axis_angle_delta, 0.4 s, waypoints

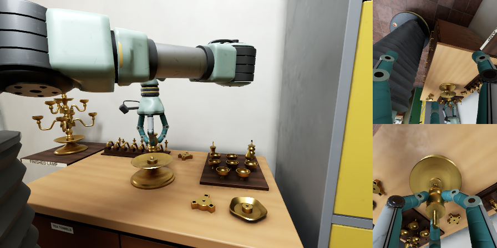R 310 -442 1038, -1 0 -100, 94 -34 -1, 27, tips 0 -21 146, 19 11 146, -19 11 146. L 430 73 1153, -14 -28 -95, 99 4 -15, 142, tips 0 82 147, 71 -41 147, -71 -41 147. Base. Camera -272 -296 1198, 89 -42 -18, -43 -90 -2

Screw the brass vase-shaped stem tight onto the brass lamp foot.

right position: 0.0 0.6 -0.8; rotation: 0.05 0.02 1.00 3.4; gripper: 1.3; thumb: 0.0 1.9 -1.0; index: -2.7 -1.5 -1.7; middle: 2.6 -1.5 -1.6
left position: -0.1 0.0 0.0
base: 0.0 0.0 0.0
